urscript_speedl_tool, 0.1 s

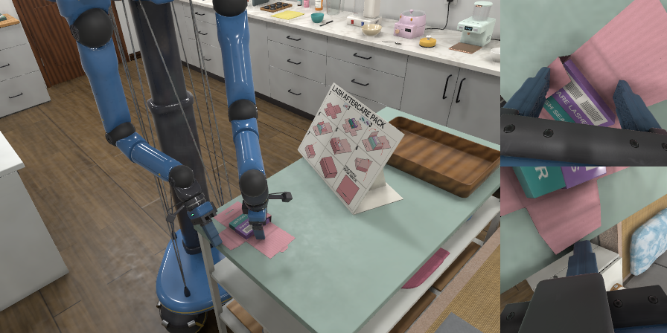R -172 880 854, 41 77 -49, 50 -64 -58, 0. L -33 869 913, 5 95 30, -12 31 -94, 83. Base. Camera 897, -5 58 81, 100 8 0

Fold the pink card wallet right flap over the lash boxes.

speedl(in_tool([0.024, -0.004, 0.002, 0.00, 0.00, 0.00]), a=5) # right
rq_move(254) # right
speedl(in_tool([0.000, 0.000, 0.000, 0.00, 0.00, 0.00]), a=5) # left
rq_move(26) # left
set_base([0.000, 0.000, 0.00])
